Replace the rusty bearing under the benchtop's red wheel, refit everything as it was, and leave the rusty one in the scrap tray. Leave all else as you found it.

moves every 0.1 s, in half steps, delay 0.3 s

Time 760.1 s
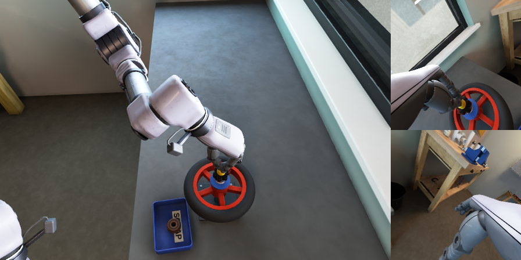C551 R424663268500600500533500406096t515488623i526605624m505606625r484606622l460602603e358566327 L519633332500600500401500515000t512461624i520453625m505453624r489459562l473462556e451598405

L493530509
L493520507
L495512507
L497502505t502493498i500502499m500500499
L497494505t501499499i500495501m500494501r500500501l500500501
L498490502t501499500i500495501r500501503l500500502
Lt501504500i501490501m500491501l500500503
Lt501507500i501488500m500491501r500500502
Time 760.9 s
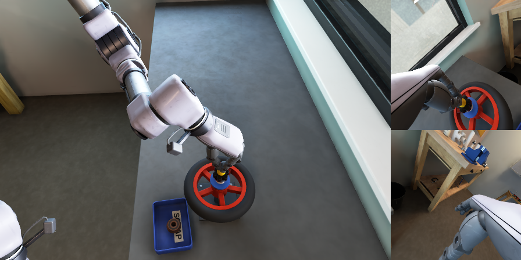C551 R423663268500600500533500406096t515488623i526605624m505606625r484606622l460602603e358566327 L519633332499600500401499515000t514460624i521451625m505452624r489459563l473462557e452598405

Lt501510500i501488499m500489500
Lt500511500i501487499m500489500
Lt500508500i501491500m500492500
Lt500505500
hold
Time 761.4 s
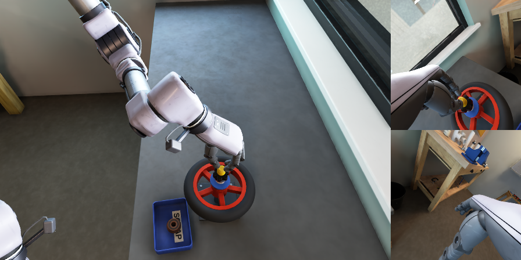C551 R423663268500600500533500406096t515488623i526605624m505606625r484606622l460602603e358566327 L518632333500600500401500515016t515469624i522438625m505437625r489460566l473462560e452598406

hold
hold
L500504500
L500508500
L500514500
L500518500
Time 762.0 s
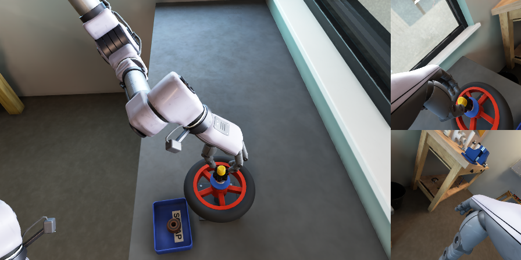C551 R423663268500600500533500406096t515488623i526605624m505606625r484606622l460602603e358566327 L518632333500600500401500515029t515475624i522431625m505431625r489460566l473462560e452598406

L500520500t500496500i500503500m500503500
L500518500t500493500i499506500m500507500
L500512500t500490500i499509500m500510500
Lt500497500i499505500m500502500
Lt500497498i500500499m500499499r500500499l500500499
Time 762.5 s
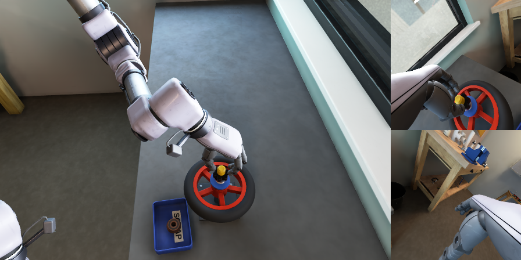C551 R423663268500600500533500406096t515488623i526605624m505606625r484606622l460602603e358566327 L519636333500600500401500515022t515472624i522434625m505434625r489460566l473462560e451598406

Lt501493497i500500499m500500498r500500497l500500497
Lt501492497
Lt500496499i500499500m500501500r500500497
L502500500t500495499i500500499r500500497l500500498
Lt500494499i500501500m500501500l500500498
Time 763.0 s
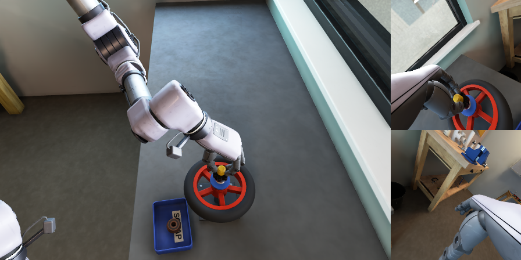C551 R423663268500600500533500406096t515488623i526605624m505606625r484606622l460602603e358566327 L518637333500600500401500515015t515469624i522438625m505438624r489460564l473462558e450598406

L502496500t501493498r500500497l500500498
L502494500t501492498i500502500m500502499l500500498
Lr500499497l500499498
Lt501491498i500504499m500503499l500499498
Lr500499498l500499498
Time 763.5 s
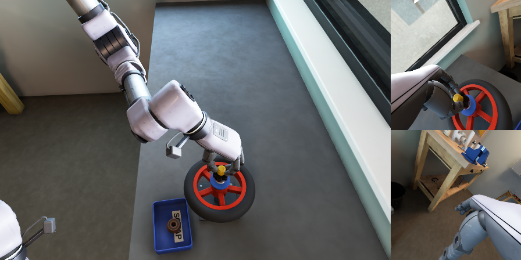C551 R423663268500600500533500406096t515488623i526605624m505606625r484606622l460602603e358566327 L518637333500600500401500515015t515468623i522438625m505438624r489460559l473462555e450598406

Lr500499499l500499498
Lt500495499i500502500m500502500l500500499
L502500500t500500499i500499500m500499500r500500501l500500501
Lt500500499r500501501
hold
Lt500499500i500499500m500499500
Lt501500500i500498500m500498500
Lt500504500i500495500m500495500
